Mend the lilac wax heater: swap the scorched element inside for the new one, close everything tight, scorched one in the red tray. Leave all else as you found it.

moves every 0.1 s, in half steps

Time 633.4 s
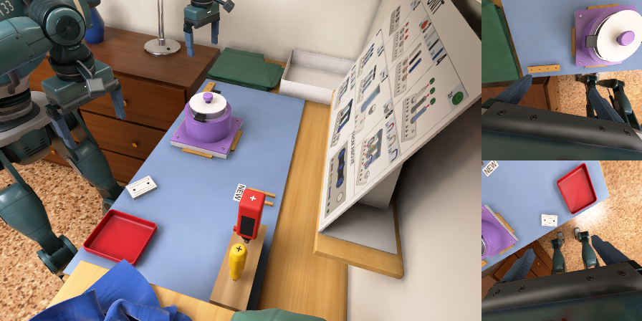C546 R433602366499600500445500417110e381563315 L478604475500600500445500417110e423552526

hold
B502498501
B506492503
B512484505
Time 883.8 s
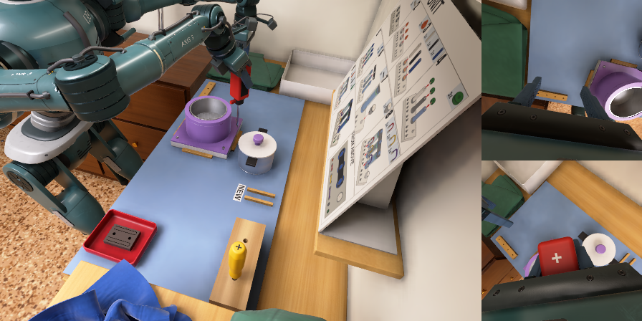C546 R510606428542585531560499420042e449563346 L510619483500600500472500404077e459580536

R468496432501536502500e473468449
R463500436500534500500
R466512447500530500500
R477520463500522500500
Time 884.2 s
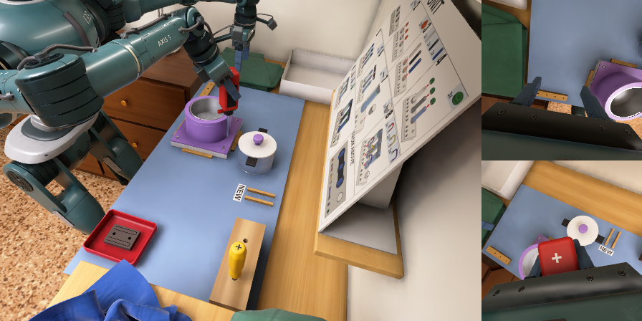C546 R504606415549585521540500408042e444558336 L510619483500600500472500404077e459580536

R488516480
hold
hold
hold
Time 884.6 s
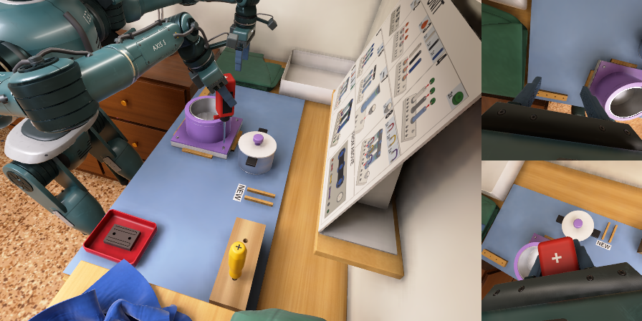C546 R502609411550585517534499406042e443558334 L510619483500600500472500404077e459580536

R496510501
R494520502
R496522499
R498518499
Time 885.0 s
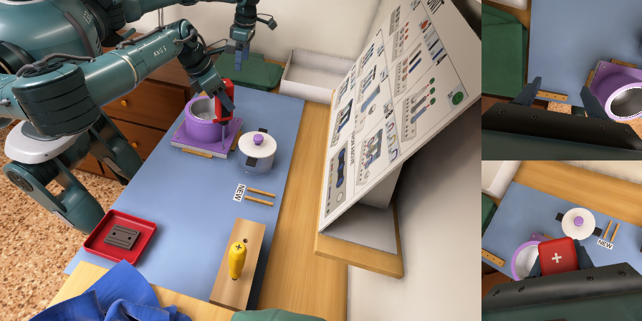C546 R501613412550585517534499406042e443560334 L510619483500600500472500404077e459580535

R502518499
R504520501
R504522501
R504522501
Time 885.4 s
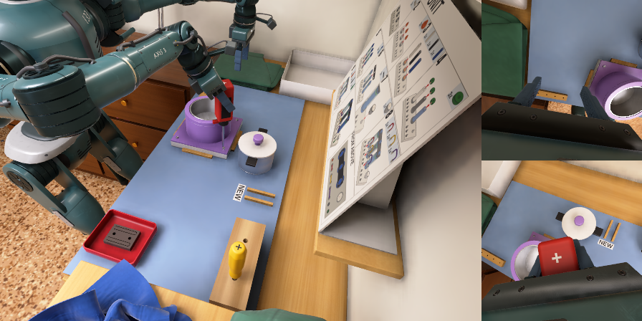C546 R501613412550585518534500406042e444561334 L510619483500600500472500404077e459580535

R504522499500502500500
hold
R502522499499500502500
hold
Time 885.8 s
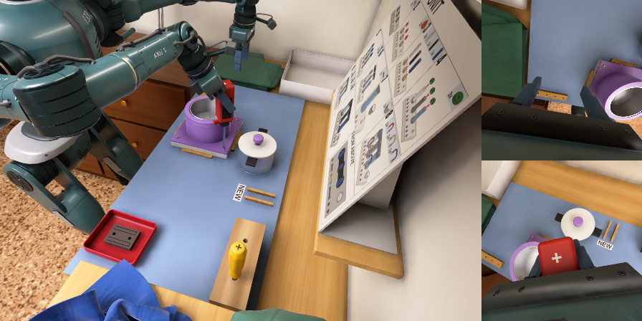C546 R501613411550585517533499406042e444561334 L510619483500600500472500404077e459580535

hold
R502520501
hold
hold
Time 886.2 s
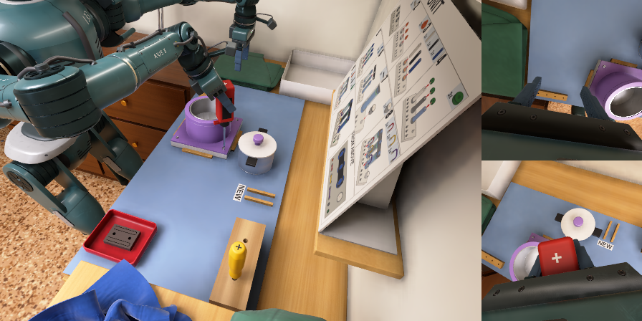C546 R501613411550585517533499406042e444561334 L510619483500600500472500404077e459580536

R501518502
R504518501
R505516496
Re501500502
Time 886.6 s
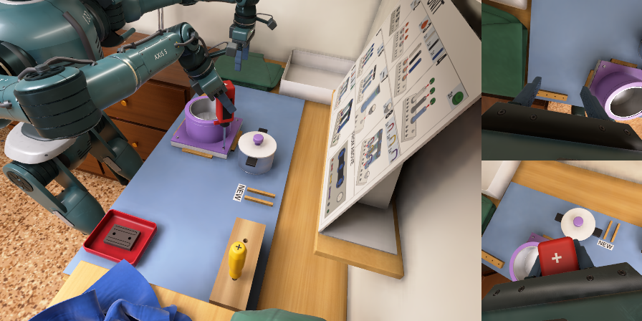C546 R502614411550585517533499406042e444561334 L510619483500600500472500404077e459580536

hold
R502516501
hold
hold
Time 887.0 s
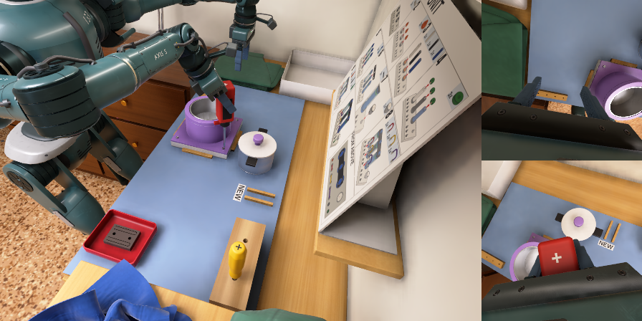C546 R502614411550585517533500406042e443560334 L510619483500600500472500404077e459580535

R500516500
hold
hold
hold
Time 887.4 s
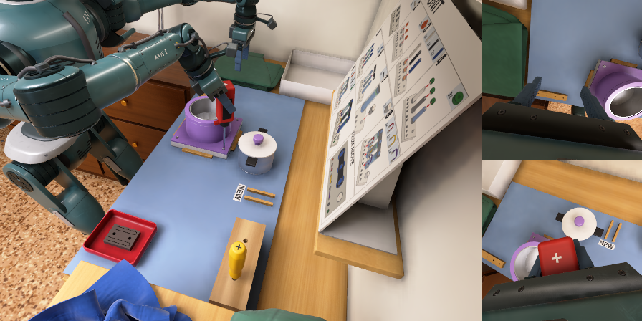C546 R502614412550585518533500406042e444561334 L510619483500600500472500404077e459580535

hold
hold
R502516501
R504518499
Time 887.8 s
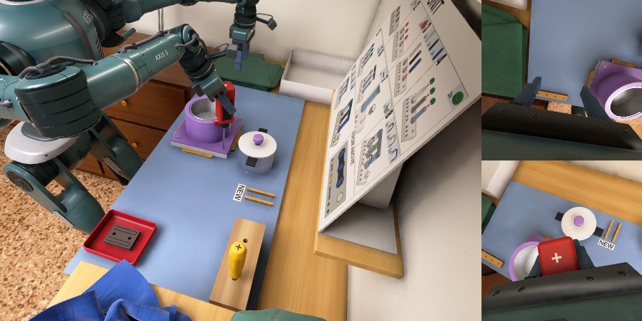C546 R502615412550585518534500406042e444561334 L510619483500600500472500404077e459580535

hold
hold
hold
hold
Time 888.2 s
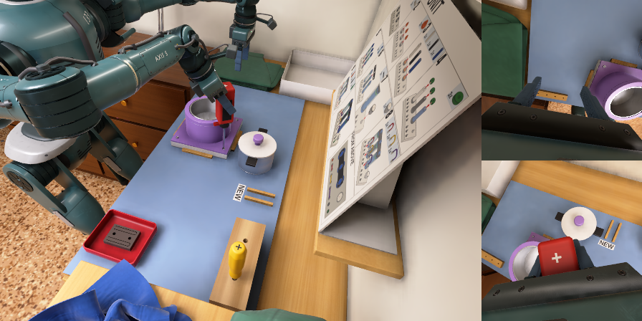C546 R502615412550585518534500406042e444561334 L510619483500600500472500404077e459580535

hold
hold
hold
hold
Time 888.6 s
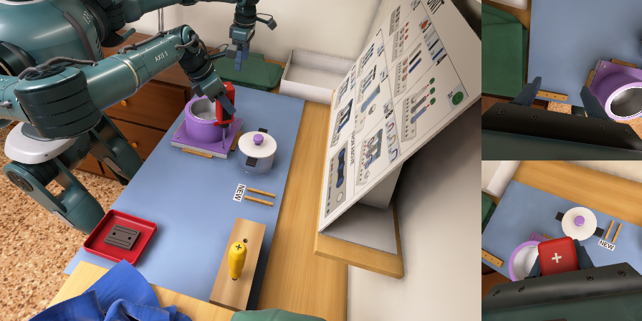C546 R502615412550585518535500406042e444561334 L510619483500600500472500404077e459580535

hold
R499506496
R499498496
R497496497500498500500
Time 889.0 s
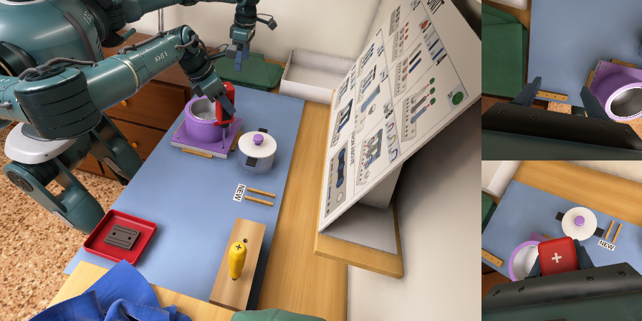C546 R501615412550585519535500406042e444561333 L510619483500600500472500404077e459580535

R498490499500490500500
R498474501498490501500
R498458501
R498464501500506500500
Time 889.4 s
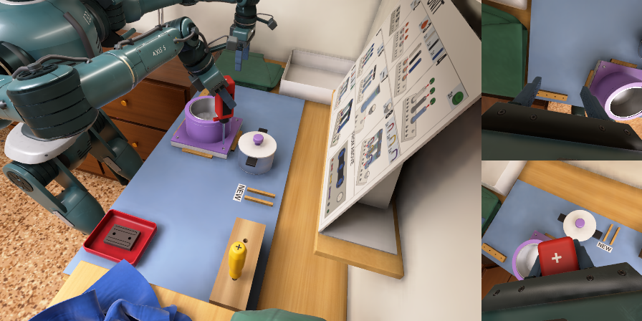C546 R501609411548585520539500408042e443560332 L510619483500600500472500404077e459580535

R501478498500514500500
R501488498500512500500
hold
hold
hold
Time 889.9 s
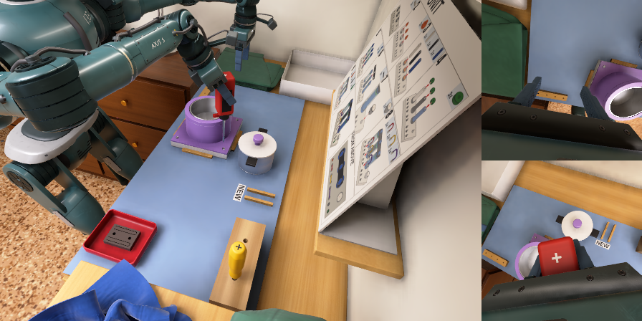C546 R501607411550585517533500406042e443558334 L510619483500600500472500404077e459580535

R501510502e501498502
R499520504e502502501
R499524504e504508501
R499524502e504510501
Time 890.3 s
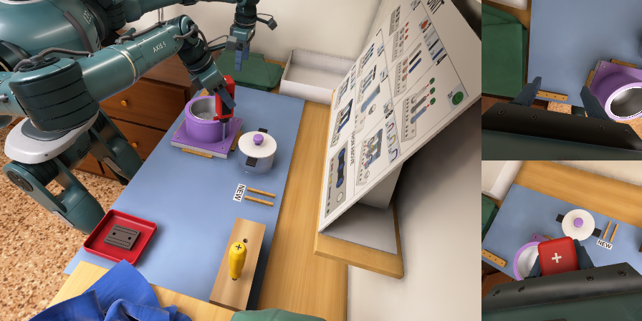C546 R501610412550585517533500406042e443558334 L510619483500600500472500404077e459580536

R498520501
R498516501
R502516499
R504518501
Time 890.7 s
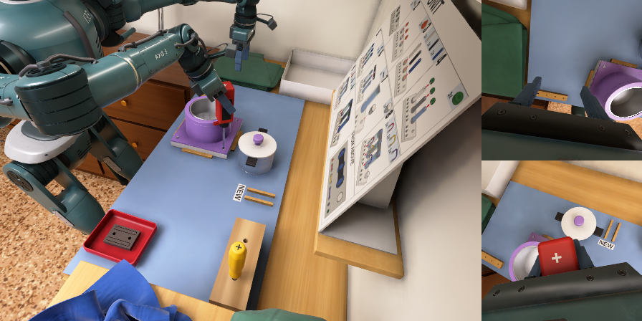C546 R501615412550585517533499406042e444560334 L510619483500600500472500404077e459580536

R502516501
hold
R502516499502502501500
hold
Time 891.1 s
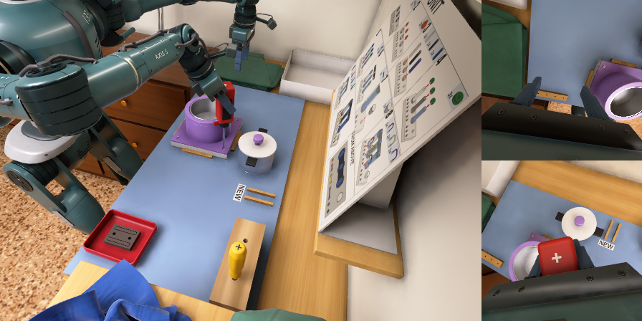C546 R502615412550585517534499406042e444560334 L510619483500600500472500404077e459580536

hold
hold
hold
R502516499
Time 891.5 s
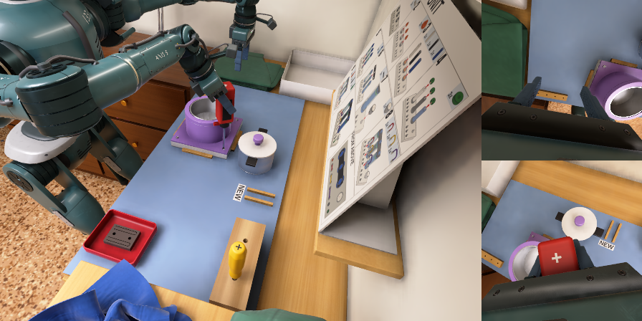C546 R502615412550585518535499406042e444561334 L510619483500600500472500404077e459580536

hold
R502518499
hold
hold
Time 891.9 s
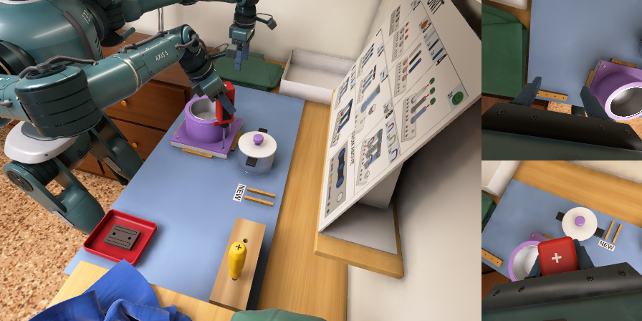C546 R502615412550585518535499406042e444561334 L510619483500600500472500404077e459580536

hold
hold
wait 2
R502508499
R500500500
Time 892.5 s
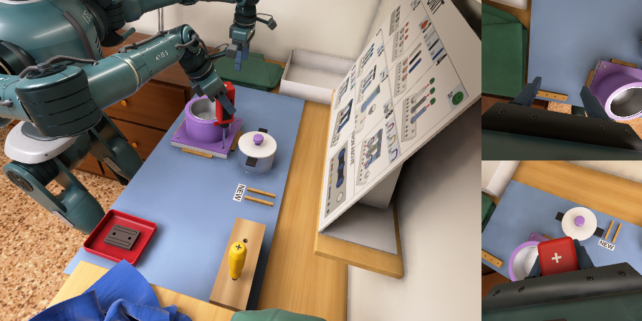C546 R502615412550585518534499406042e444561334 L510619483500600500472500404077e459580536

R500496500501496502500
R499490502500490500500
R499474502500488500500
R500458494
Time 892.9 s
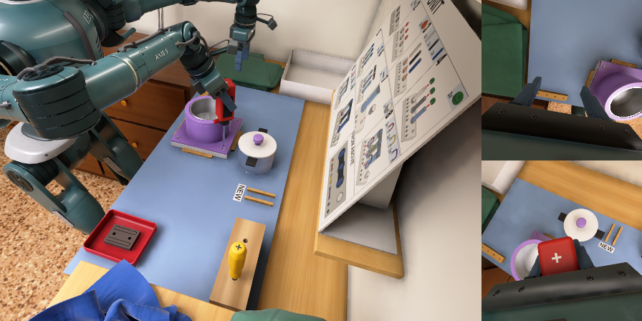C546 R502611412548585521541500409042e443561333 L510619483500600500472500404077e459580536

R508464456500508500500e480484473
R514476417500520500500e468486455
R519480399502524499500e464492448
R518480397500524500500e465496452
